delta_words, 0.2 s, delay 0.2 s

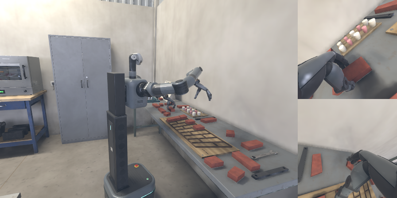R 466 279 1292, -1 100 0, 92 0 -39, 96, tips 17 -13 122, 29 106 123, 6 107 125, -18 107 121. L 262 494 1725, 0 100 -1, -98 0 -21, 45, tips 17 -17 123, 26 -79 124, 6 -79 124, -13 -40 63. Base. Camera 530, 0 22 98, 100 -1 0

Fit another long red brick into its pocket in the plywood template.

R left 1 up 1 near 1 tipaway 0 L right 16 up 62 near 49 cw 8 close 15t502478495i499513498m500514497r500500496 B500500500
